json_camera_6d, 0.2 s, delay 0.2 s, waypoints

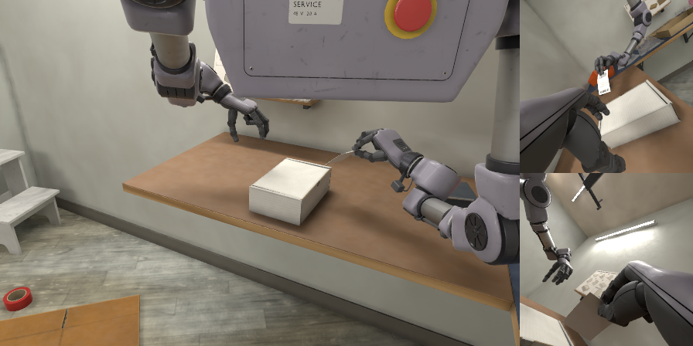R 264 -64 956, -52 8 85, -24 -97 -6, 0, tips 15 40 124, 21 51 126, 5 52 125, -12 42 57, -28 39 52. L -32 -112 1087, 21 91 35, -93 8 35, 73, tips 15 -3 124, 24 -90 126, 5 -91 125, -11 -40 66, -27 -38 60. Base. Camera 1350, 2 -91 -42
{"right": {"position": [0.264, -0.064, 0.956], "rotation": [-0.819, 0.233, -0.525, -0.240, -0.969, -0.055], "gripper": 0.000, "thumb": [0.015, 0.040, 0.124], "index": [0.021, 0.051, 0.126], "middle": [0.005, 0.052, 0.125], "ring": [-0.012, 0.042, 0.057], "little": [-0.028, 0.039, 0.052]}, "left": {"position": [-0.032, -0.112, 1.087], "rotation": [-0.292, 0.399, -0.869, -0.932, 0.085, 0.352], "gripper": 0.073, "thumb": [0.015, -0.003, 0.124], "index": [0.024, -0.090, 0.126], "middle": [0.005, -0.091, 0.125], "ring": [-0.011, -0.040, 0.066], "little": [-0.027, -0.038, 0.060]}, "base": [0.000, 0.000, 0.000]}

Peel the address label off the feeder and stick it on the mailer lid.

{"right": {"position": [0.211, -0.072, 0.978], "rotation": [-0.699, 0.294, -0.652, -0.300, -0.948, -0.105], "gripper": 0.000, "thumb": [0.016, 0.045, 0.122], "index": [0.020, 0.048, 0.124], "middle": [0.005, 0.050, 0.124], "ring": [-0.011, 0.042, 0.057], "little": [-0.027, 0.039, 0.053]}, "left": {"position": [-0.032, -0.109, 1.089], "rotation": [-0.300, 0.399, -0.866, -0.929, 0.082, 0.360], "gripper": 0.073, "thumb": [0.015, -0.003, 0.125], "index": [0.024, -0.091, 0.126], "middle": [0.005, -0.091, 0.125], "ring": [-0.011, -0.040, 0.066], "little": [-0.027, -0.038, 0.059]}, "base": [0.000, 0.000, 0.000]}
